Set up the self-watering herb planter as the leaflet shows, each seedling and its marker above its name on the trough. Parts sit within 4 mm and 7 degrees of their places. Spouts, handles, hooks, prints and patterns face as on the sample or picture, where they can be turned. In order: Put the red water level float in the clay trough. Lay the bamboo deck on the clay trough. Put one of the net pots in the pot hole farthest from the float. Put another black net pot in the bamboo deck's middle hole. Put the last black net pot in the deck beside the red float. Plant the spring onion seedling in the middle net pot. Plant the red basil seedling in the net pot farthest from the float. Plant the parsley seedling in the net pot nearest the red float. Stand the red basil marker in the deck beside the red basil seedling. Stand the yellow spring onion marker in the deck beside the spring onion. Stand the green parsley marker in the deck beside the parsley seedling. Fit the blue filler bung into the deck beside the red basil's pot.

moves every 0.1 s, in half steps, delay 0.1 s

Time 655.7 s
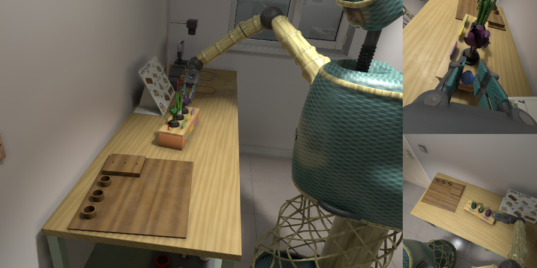C528 R494651632485562423402500520028e594542650

R490506472
R491510476
R496514486
R500516494
R501518496
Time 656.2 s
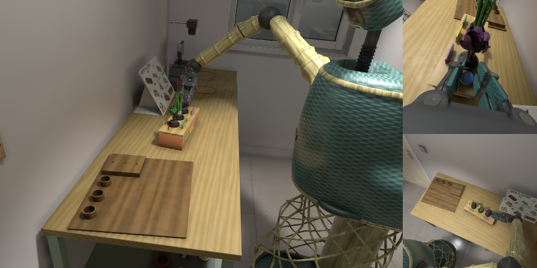C528 R492654627485562423402500520028e591542648

R501520496
R500522494
R498524493
hold
hold
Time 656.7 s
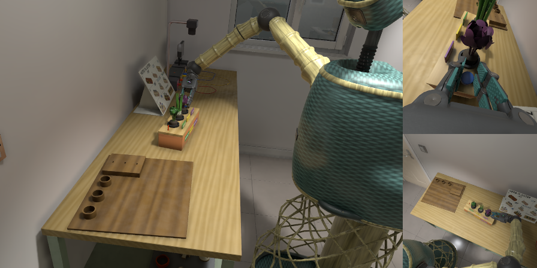C528 R491656626485561423402500520028e590544649

R503516499
R501508503
R501506503
hold
hold
R502498501
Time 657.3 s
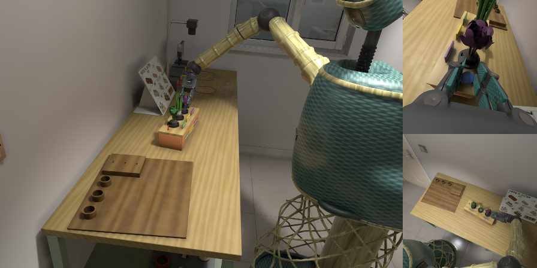C528 R491656626485561423402500520028e590544649

R501494503
R502492501
hold
hold
hold
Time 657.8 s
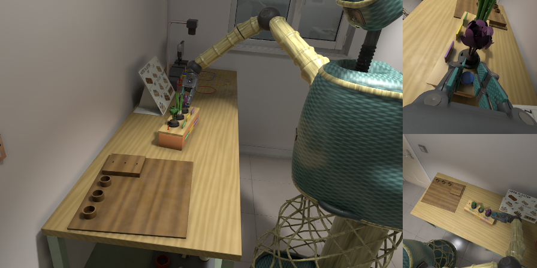C528 R492656626485562423402500520028e591543649

hold
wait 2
R500502500
R500504500
R501504498
hold
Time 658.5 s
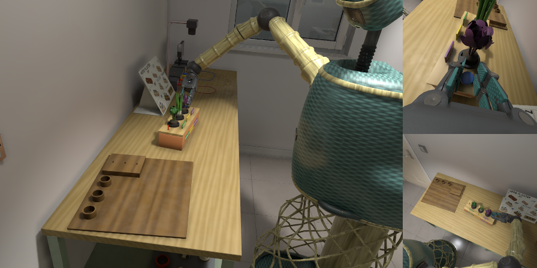C528 R492656627485561423402500520028e591544649

hold
R501500498500500500510
R501500498500500500509
hold
hold
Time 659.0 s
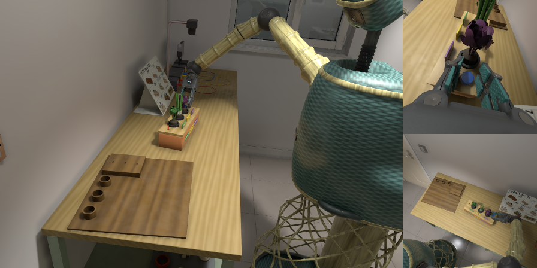C528 R492656626485562423402500520037e591544649

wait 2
R501498503
R501494509
R503482522
R507470536
R509452549
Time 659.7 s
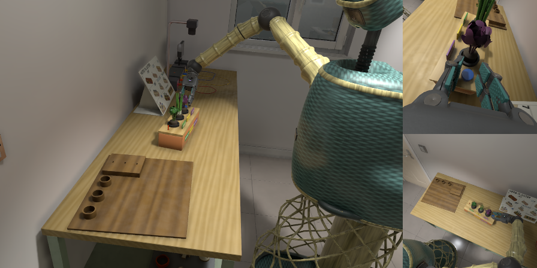C528 R492654630485562423402500520037e592543649

R511440556
R512430554e530482505
R511426545e528482503
R507434536
R506448527
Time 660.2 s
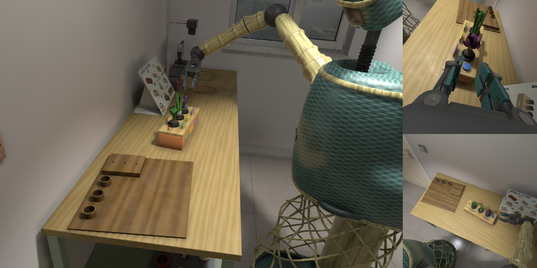C528 R495637644484562423402500520037e599539650

R501468515
R502484507
hold
hold
hold
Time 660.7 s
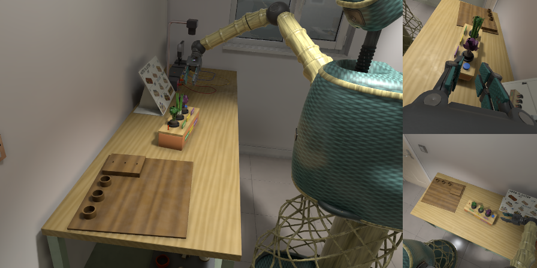C528 R496631647485562423402500520037e601536650

hold
hold
hold
hold
hold
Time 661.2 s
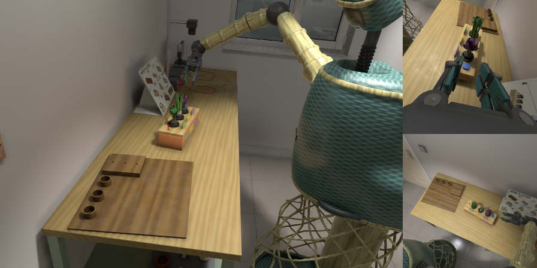C528 R496631647485562423402500520037e601537650

hold
hold
hold
hold
hold
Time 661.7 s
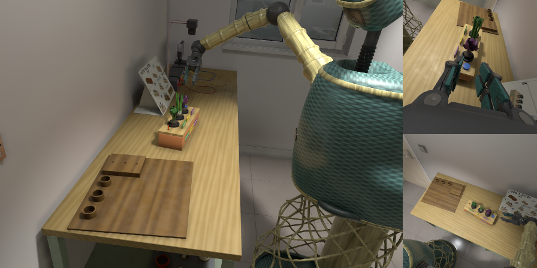C528 R496631647485562423402500520037e601537650

done
